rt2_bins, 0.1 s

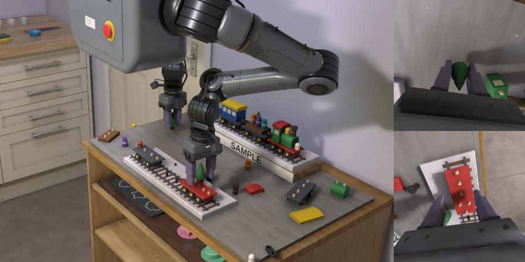R 147 -128 101, 0 0 -100, -100 4 0, 58. L 354 290 53, 0 0 -100, 100 6 0, 33. Base. Camera -706 -1137 871, 58 70 -43, 78 -62 4

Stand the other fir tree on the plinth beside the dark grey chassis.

0 140 120 128 128 128 113 82 117 111 131 128 129 137 182 128 128 128
